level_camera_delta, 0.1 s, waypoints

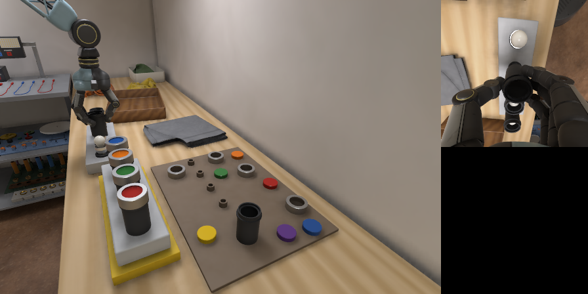R -437 327 840, -4 100 -3, -90 -5 -44, 45, tips 0 -30 174, 30 20 176, 0 38 178, -30 22 176. Camera 1279, 1 46 89, 100 -2 0

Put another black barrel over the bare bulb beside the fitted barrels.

R499529500501500502485t500530488i500492497m500467490r500487495
